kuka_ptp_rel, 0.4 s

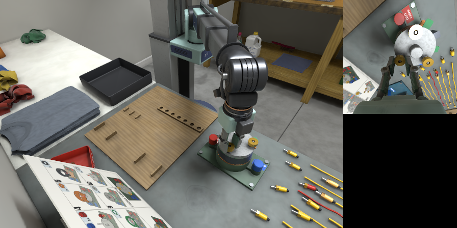R joints 47 99 197 197 0 -99 -20, 619 -620 123, 0 1 -100, 46 89 0, 26. Torso joints 546. Camera 762 -977 581, -53 51 -68, 73 68 -6

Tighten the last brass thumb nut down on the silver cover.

PTP_REL {A1 0.00, A2 0.00, A3 -0.5, A4 -0.5, A5 0.07, A6 0.10, A7 47.52}
GRIP(17.8)
